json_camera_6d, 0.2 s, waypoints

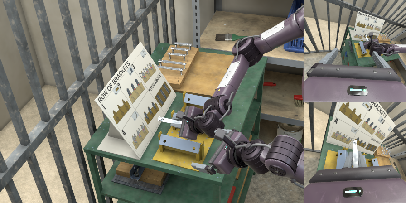R 85 74 1611, -52 -1 85, 25 -96 14, 15. L 158 137 1251, -49 1 87, 59 -73 34, 110. Base. Camera 1238, -9 -78 -62
{"right": {"position": [0.085, 0.074, 1.611], "rotation": [-0.817, -0.284, -0.502, 0.249, -0.959, 0.138], "gripper": 0.015}, "left": {"position": [0.158, 0.137, 1.251], "rotation": [-0.645, -0.680, -0.349, 0.588, -0.733, 0.341], "gripper": 0.110}, "base": [0.000, 0.000, 0.000]}

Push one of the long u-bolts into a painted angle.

{"right": {"position": [0.076, 0.109, 1.577], "rotation": [-0.830, -0.234, -0.506, 0.226, -0.971, 0.079], "gripper": 0.000}, "left": {"position": [0.158, 0.136, 1.251], "rotation": [-0.643, -0.681, -0.350, 0.589, -0.732, 0.342], "gripper": 0.110}, "base": [0.000, 0.000, 0.000]}
